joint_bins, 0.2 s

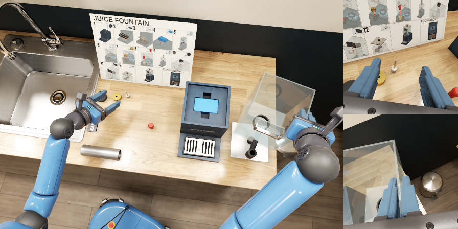R joints 15 51 75 12 -79 165, 813 -359 356, 75 2 -66, 4 -100 2, 8. L joints 12 6 102 24 -52 153, 649 263 139, 85 -15 -50, -17 -99 0, 64. Torso joints 792. Base. Camera 463 -135 992, 27 17 -95, 47 -88 -2

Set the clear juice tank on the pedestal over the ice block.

119 135 134 128 115 129 1 128 128 128 128 128 128 173 128 128 128 128
